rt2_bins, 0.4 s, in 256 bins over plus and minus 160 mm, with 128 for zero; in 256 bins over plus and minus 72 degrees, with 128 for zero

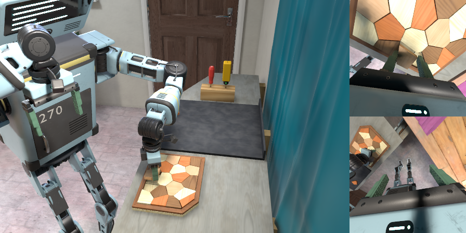R 399 -167 447, 0 0 -100, 0 -100 0, 110. L 436 124 61, 0 0 -100, 76 -65 0, 50. Base. Camera 1050 -467 877, -54 63 -55, 77 63 -3

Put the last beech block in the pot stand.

0 128 128 128 128 128 128 0 128 128 123 129 125 128 150 128 128 128
